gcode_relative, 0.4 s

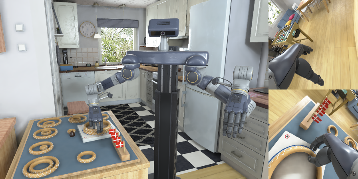R 369 -291 63, -17 -14 -98, 72 65 -22, 23, tips 14 27 125, 23 65 125, 6 66 125, -10 40 63, -22 40 56. L 456 384 216, 0 0 -100, -98 21 0, 96, tips 15 12 123, 21 -106 124, 4 -106 125, -13 -107 122, -28 -104 102. Base. Camera 1283 315 547, -90 -37 -22, -38 92 -1

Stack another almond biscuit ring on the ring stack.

T1 G91 G1 X0.9 Y0.1 Z1.6 A0.0 B0.0 C0.0 S22.6
T1 M100 (ring) 0.1 0.2 2.4
T1 M100 (little) -0.1 0.4 3.2
